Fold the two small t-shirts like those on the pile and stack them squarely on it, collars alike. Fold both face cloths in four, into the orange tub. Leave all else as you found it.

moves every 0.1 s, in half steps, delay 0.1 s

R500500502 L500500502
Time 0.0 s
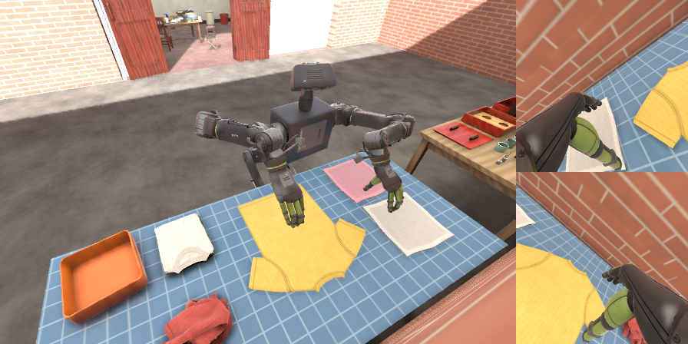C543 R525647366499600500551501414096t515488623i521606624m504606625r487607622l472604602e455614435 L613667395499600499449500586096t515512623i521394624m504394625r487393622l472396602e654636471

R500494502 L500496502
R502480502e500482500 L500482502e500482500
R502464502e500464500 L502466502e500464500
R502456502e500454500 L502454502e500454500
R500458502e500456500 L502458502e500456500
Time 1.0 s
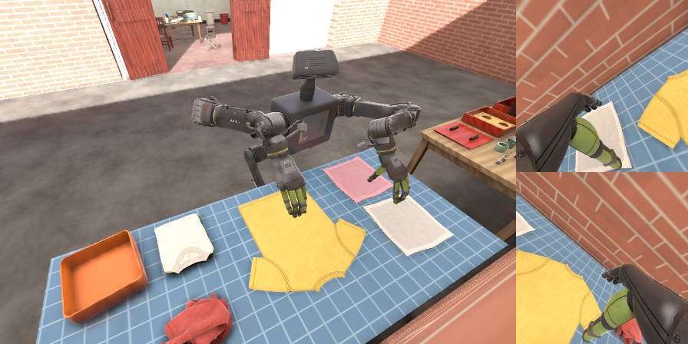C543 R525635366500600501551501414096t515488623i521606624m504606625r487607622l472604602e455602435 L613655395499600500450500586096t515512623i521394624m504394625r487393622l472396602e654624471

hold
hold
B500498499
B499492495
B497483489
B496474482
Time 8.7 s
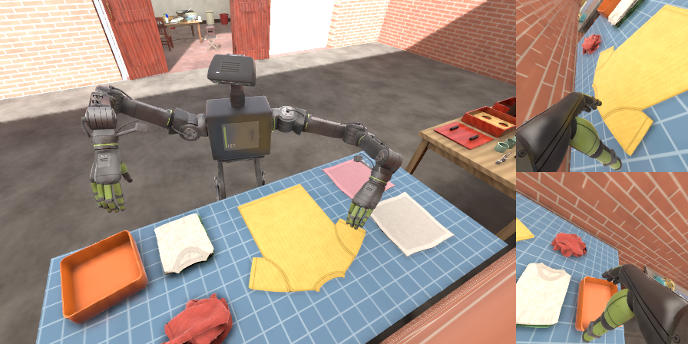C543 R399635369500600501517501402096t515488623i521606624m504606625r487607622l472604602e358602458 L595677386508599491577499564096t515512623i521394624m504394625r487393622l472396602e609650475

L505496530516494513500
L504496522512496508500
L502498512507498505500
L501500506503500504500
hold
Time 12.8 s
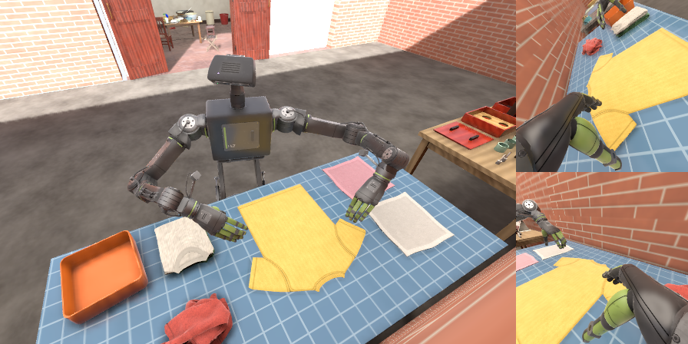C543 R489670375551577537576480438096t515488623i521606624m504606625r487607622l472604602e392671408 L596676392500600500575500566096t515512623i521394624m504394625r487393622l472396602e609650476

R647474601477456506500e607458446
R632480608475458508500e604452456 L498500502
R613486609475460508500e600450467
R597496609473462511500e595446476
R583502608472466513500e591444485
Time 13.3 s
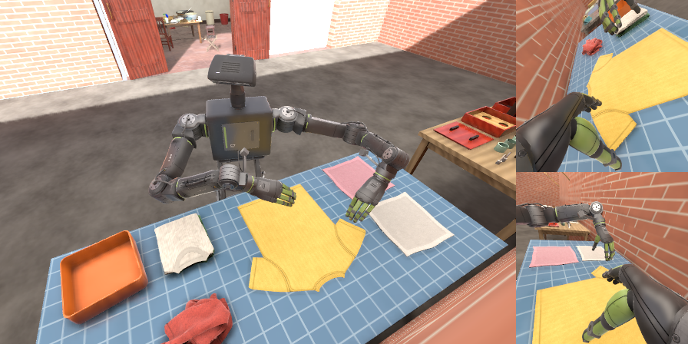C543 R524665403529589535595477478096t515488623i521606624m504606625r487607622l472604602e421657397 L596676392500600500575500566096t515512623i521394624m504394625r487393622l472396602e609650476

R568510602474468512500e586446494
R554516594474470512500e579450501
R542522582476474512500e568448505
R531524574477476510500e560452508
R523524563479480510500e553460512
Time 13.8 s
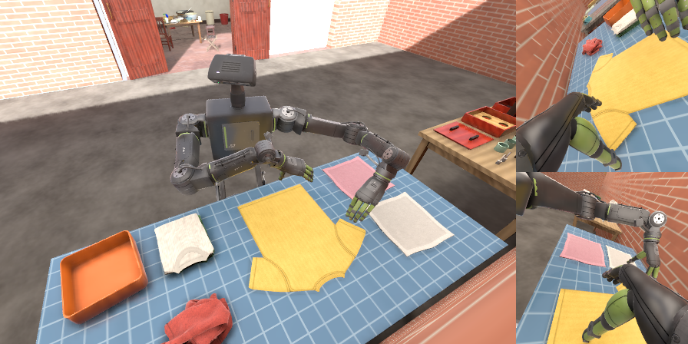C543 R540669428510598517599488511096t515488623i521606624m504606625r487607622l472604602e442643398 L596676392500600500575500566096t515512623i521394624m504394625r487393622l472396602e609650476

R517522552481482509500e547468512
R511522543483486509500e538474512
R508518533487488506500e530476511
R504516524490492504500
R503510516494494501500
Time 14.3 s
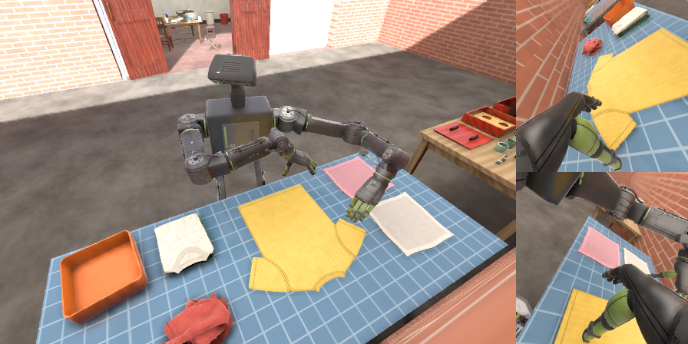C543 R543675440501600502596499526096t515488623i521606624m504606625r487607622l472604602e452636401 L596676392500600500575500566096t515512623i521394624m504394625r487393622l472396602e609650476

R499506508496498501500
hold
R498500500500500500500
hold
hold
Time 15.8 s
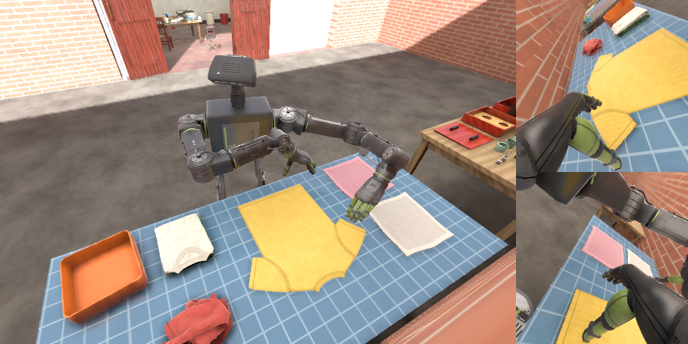C543 R544676441500600500596500528096t515490624i521603625m504603625r488603622l472603603e452635401 L596676392500600500575500566096t515510624i521397625m504397625r488396622l472397603e609650476

R500516502t500512500i500489500m500488500r500488500l501491504e498488500 L499516496t500487500i500511500m500512500r500512500l501509504
R500520502500498500500t500512500i500489500m500488500r500488500l501490503e502494502 L499518494t500488500i500511500m500512500r500512500l501510503
R500520502t500512500i500489500m500488500r500488500l501490502e500500500 L499518494t500488500i500511500m500512500r500512500l500510502
R500522502500498500500t500512500i500489500m500488500r500488500l500487501 L499520494t500487500i500511500m500512500r500512500l500513501
R500522502t500511500i500491500m500490500r500494500l500490500 L501522494t500498500i500500499m500501500r500506500l500506500
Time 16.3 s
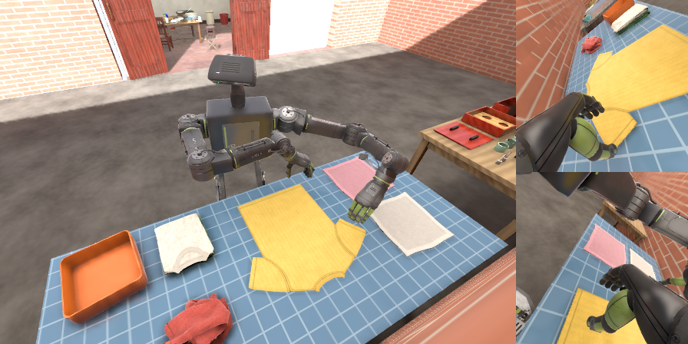C543 R544681441500600500596500529057t515510624i521582626m504583625r488583622l473586609e453635401 L596681390500600500575500566057t515489624i521418626m504417625r488417622l472414609e609651475

R500524502500496500500t500506500i500497500m500499500r500495500l500495500 L501524492t500489499i500505499m500502499r500505500l500505500
R500524502t500501500i500497500m500497500r500496500l500498500 L501524492t500497500i500505500m500505500r500504500l500504500
R502524502t500502500i500496500l500499500 L501524492500500498500t500497500i500505500m500505500
R502524502500498498500t501514497i500490498m500494499 L501524494t500500501i500503500m500504500
R500526502t500504500i500497500m500499500 L499524494t500490499i500504500
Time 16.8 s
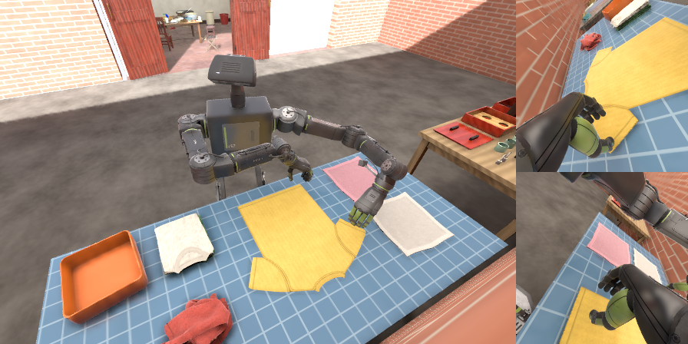C543 R545687442500600500595500532041t515518624i521574626m504575625r488575622l473577609e454639401 L597687388500600500575500566042t515482624i521425625m504424625r488425622l472423609e608654473

R500524502500496500500t500498500i500503500 L499522492t500499500i500501500m500502500
R500524502e506524501 L501522492
R500522502i500503500e502526502 L501522494
R500522502498498500500e504518501 L501522494e497504496
R500520502e504510501 L499520494e498500498
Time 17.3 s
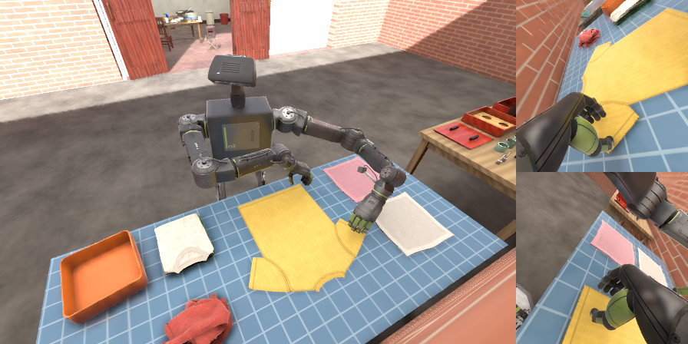C543 R546693442500600500594500534040t515519624i521574625m504575625r488575622l473577609e454644402 L598693386500600500575500566039t515480624i521426625m504426625r488425622l472423609e608656472

R500520502500498500500e502512502 L499518494
R500518502e502514502 L499518496
R500514502500498498500e502510502 L499514496
R500510502e500502500 L500508498
L500502498
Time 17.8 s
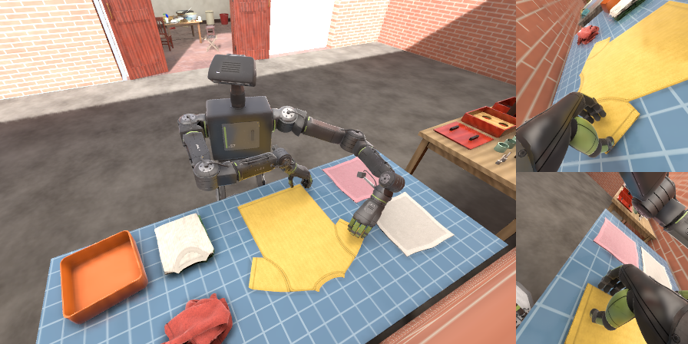C543 R546697442500600500593500536040t515519624i521574625m504575625r488575622l473577609e455646402 L598698384500600500575500566039t515480624i521426625m504426625r488425622l472423609e607656470

hold
hold
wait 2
L498498502
L496498503
hold
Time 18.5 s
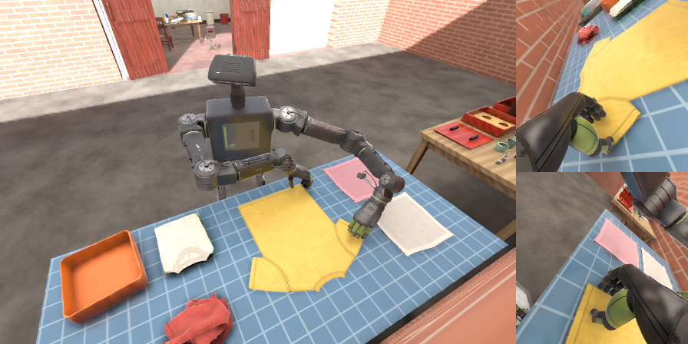C543 R546698442500600500593500536040t515519624i521574625m504575625r488575622l473577609e455646402 L598698384500600500575500566039t515480624i521426625m504426625r488425622l472423609e607656470

hold
hold
R496506501 L498504500
R496516503 L496514499
R497522505500498502500 L493522497
R497524505 L493526497
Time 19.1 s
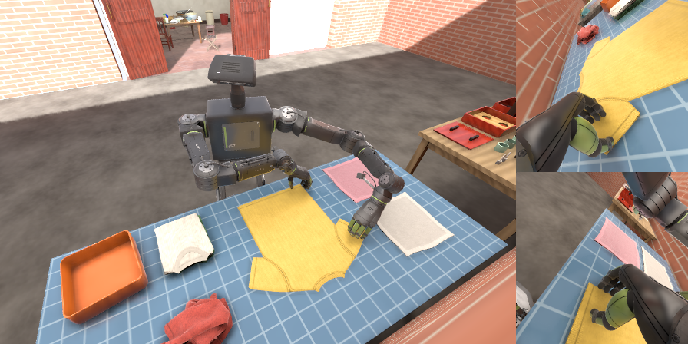C543 R546700442500600500593500536040t515519624i521574625m504575625r488575622l473577609e455648402 L598699384500600500575500566039t515480624i521426625m504426625r488425622l472423609e607657470

R497520505 L496522499
R498514502 L496514499
R498508500
R498508500 L498510500500500500500i500498501m500498501
R498508500
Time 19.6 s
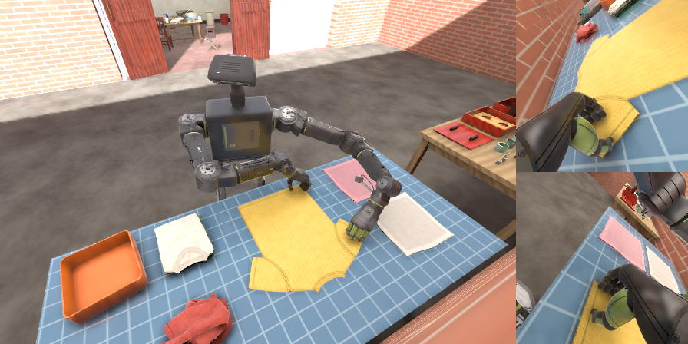C543 R546704443499600500593501537040t515519624i521574625m504575625r488575622l473577609e455650402 L597702383500600499575500566039t515481625i521427625m504427625r488425622l472423609e607658470

L498508502
R498508498 Li500497501m500498501
L498508500t500499500
R498506498 Lm500498501
Li500497500
Rt500501501 Lm499498500
Li500497500
Li500497500
hold
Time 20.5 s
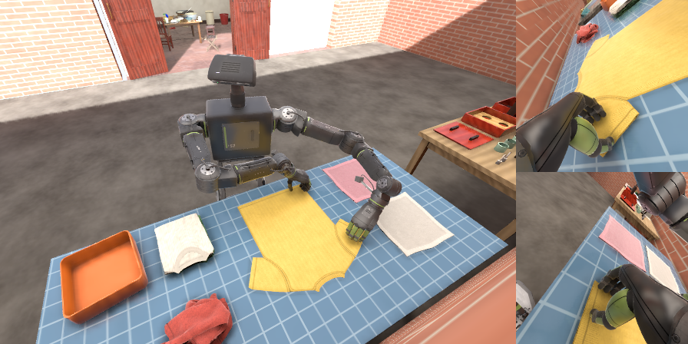C543 R546704443500600500593500537040t515519625i521574625m504574625r488575622l473577609e455650402 L597702383500600499575501566040t515481625i521425625m503425625r488425622l472423609e607658470

hold
Rt500507499i500496500m500495500r500495500l500496500 Lt500494499i500504500m500504500r500505500l500504500
R494506499 L496506499t500495500
R491506497i500495500m500495500r500495500l500495500 L493508497t500495500i500504500m500505500r500505500l500505500
R491506497t500504500i500496500m500495500r500495500l500495500 L493508497t500497500i500505500m500505500r500505500l500505500
R493506497t500503500i500496500r500495500l500495500 L494508499t500496500i500504500m500504500r500505500l500505500
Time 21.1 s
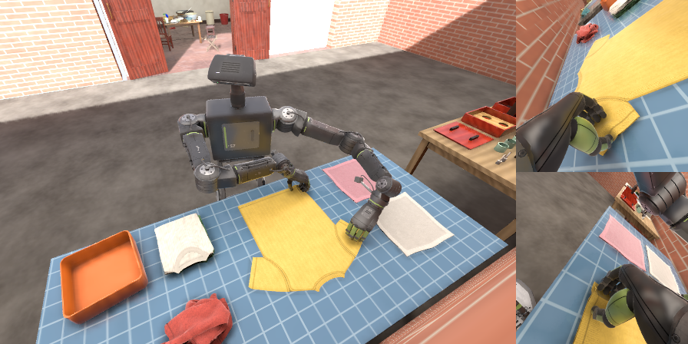C543 R545704443500600500593500537028t515525624i521569625m504569625r488569622l473571609e454650402 L596702382500600499575501566031t515476624i521430625m504431625r488431622l472429609e606658469

R491506497t500503500i500495500m500495500r500495500l500495500 L493508497t500496500i500504500m500504500r500505500l500505500
R491506497t500504500i500495500m500496500r500495500l500495500 L493508497t500496500i500504500m500504500r500505500l500505500
R491506497i500495500m500495500r500495500l500495500 L493506497t500495500i500504500m500504500r500505500l500505500
R491508497t500503500i500495500m500496500r500495500l500495500 L493508497t500495500i500504500m500504500r500505500l500506500
R491508497t500503500i500495500m500495500r500494500l500495500 Lt500495500i500504500m500504500r500505500l500506500
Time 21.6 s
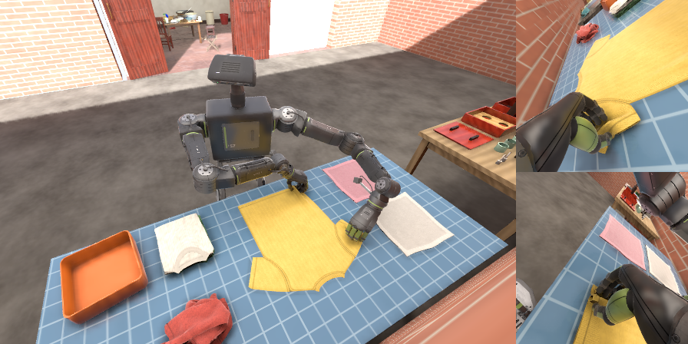C543 R544704442500600500593500537016t515530624i521562625m504562625r488561622l472563609e453650402 L595702381500600499575501566019t515471624i521437625m504437625r488439622l472437609e606659468

R489506498t500503500i500495500m500495500r500494500l500495500 L496506499t500495500i500504501m500504501r500505500l500506500
R489506496t500503500i500495500m500495500r500494500l500495500 L493508497t501495500i500504501m500504501r500505500l500506500
R491508495t500503500i500495500m500495500r500494500l500495500 L493508497t501495500i500505500m500505500r500505500l500506500
R491508497t500503500i500495500m500495500r500494500l500494500 L493508497t500494500i500506500m500505500r500506500l501506500
R491508497t500503500i500494500m500495500r500494499l500494500 Lt500494500i500506500m500505500r500506500l501506500
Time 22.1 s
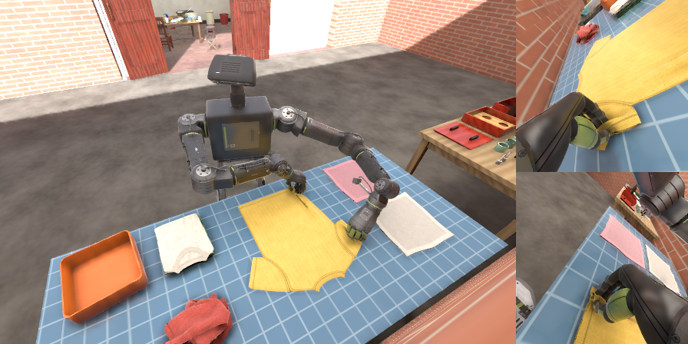C543 R542704442500600500593500537005t515535624i521555626m504555625r487551622l472555609e451650401 L594702380500600499575501566005t515465625i521444626m504444625r488447622l472447610e606659468

Rt500504500i500494499m500495500l500494500 Lt500494500i500506500m500505500r500506500
R496506499t500505500i500493498m500494499 L498508500t500493500i500507499m500506500
R496506499t500505500i500494498m500494499 Lt500496499i500507498m500506500
Rt500505499i500497499m500498499r500499500 Lt501491497i500506498m501503499
Rt502518493i499490496m501495497 L500508502t502477492i499512496m501505497
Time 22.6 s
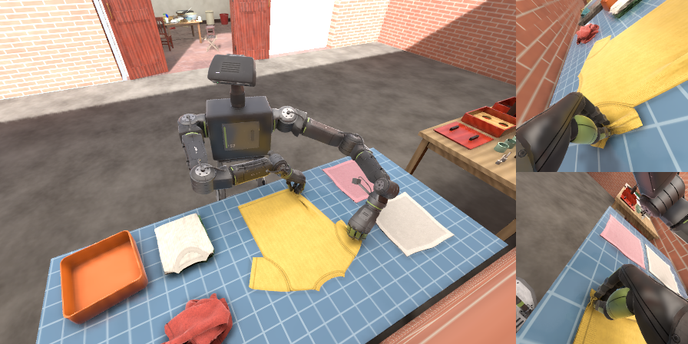C543 R542704442500600500593500537000t515536625i522551626m504551626r487548621l472549609e451650401 L593702380500600499575501566001t515465626i521448626m504449626r488453622l473451610e606659467

Rt503529487i498484493m501491495 L500508502t503466486i498517493m501508495
Rt504533485i498481492m501489495 Lt504462483i498520491m501510495
Rt504533485
Li496520491
Rt505534484i500482492
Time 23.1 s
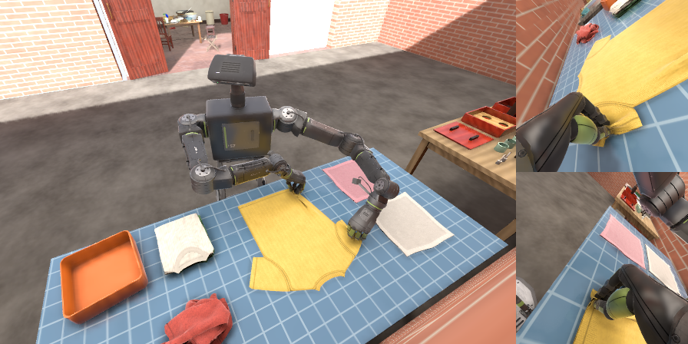C543 R542704442500600500593500537000t514536625i520550625m504550626r487547622l472549609e451650401 L594702380500600499575500566000t515462626i522449626m505448626r488453622l473451610e606659467

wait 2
R496504499502500498500 L492498499502500498500
R494500499503500495500e483522497 L487488496504502497500
R491496497503500493500e479532497 L483480493504502497500t504463482
R491492497503502491500e479526497 L480476491504502497500
R494490499503502491500e481516497 L480474491503504495500
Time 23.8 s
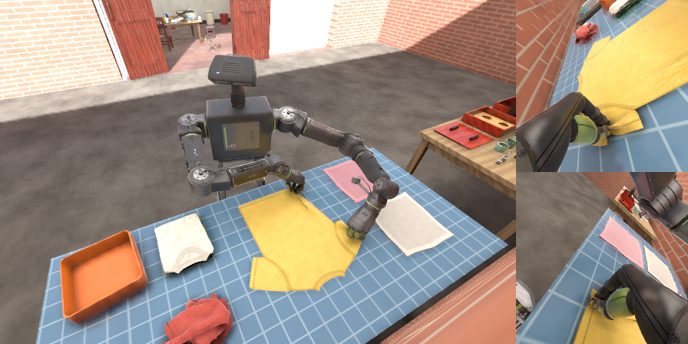C543 R541703441504600502593496537000t514536625i520550625m504550626r487547622l472549609e447655400 L591699379502600502576498565000t515462626i522449626m505448626r488453622l473451610e605658465

R494492499503500491500 L480474491503504495500
R493492497503500491500 L478474489503504495500
R491492497504500489500 L476474490503504495500
R492492499504500489500 L472476488505504495500
R489494498504500489500 L471476487505504495500
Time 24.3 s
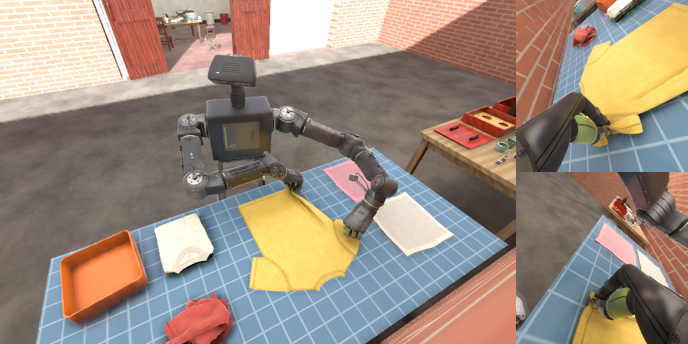C543 R540700440512599505592487536000t514536625i520550625m504550626r487547621l472549609e442658399 L586692376506600505578492562000t515462626i522449626m505448626r488453622l473451610e603655459

R489494498504500489500 L469474487505504495500
R489494496504500489500 L467472487503504493500
R488494498504500489500 L465474484503504493500
R487494496504500489500 L465476484505504493500
R487496496504500489500 L463478484505504493500
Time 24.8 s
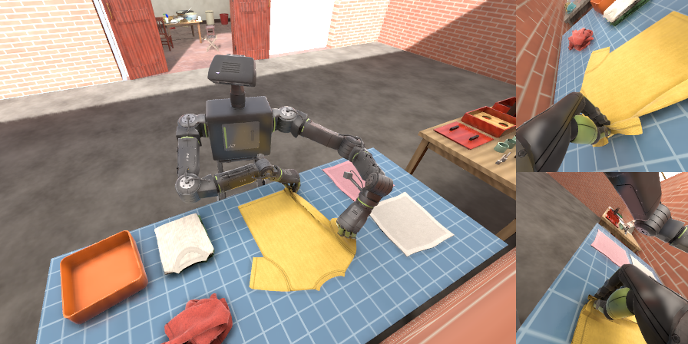C543 R538698440522597509591476535000t514536625i520550625m504550626r487547621l472549609e434661399 L578685372511599509580486559000t515462626i522449626m505448626r488453622l473451610e598652450

R489500498504500489500 L463484484505506491500
R489502496504500489500 L463492484505506491500
R489502496504500489500 L463498482505506491500
R488502498504500487500 L463508484507506491500
R489504498502500488500 L461516484507506491500
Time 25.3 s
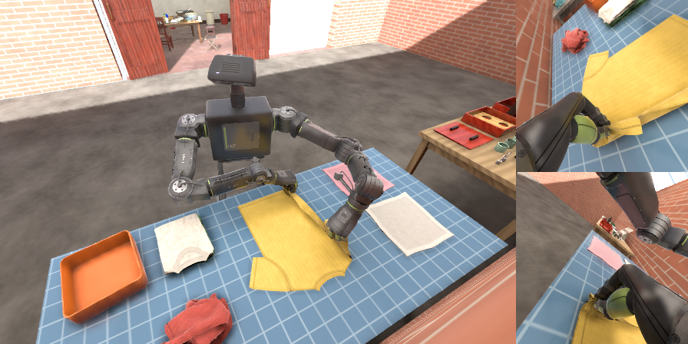C543 R536698438532594513588465533000t514536625i520550625m504551626r487547621l472549609e427666400 L568682367520597513581476553000t515462626i522449626m505448626r488453622l473451609e591650441

R489504498502500489500 L463522486505506491500
R489504498504500489500 L465524486505506491500e473496472
R489504498504500489500 L467526485505504491500
R491506495504500489500 L467524487505504491500
R491506497505500491500 L470524489503504493500
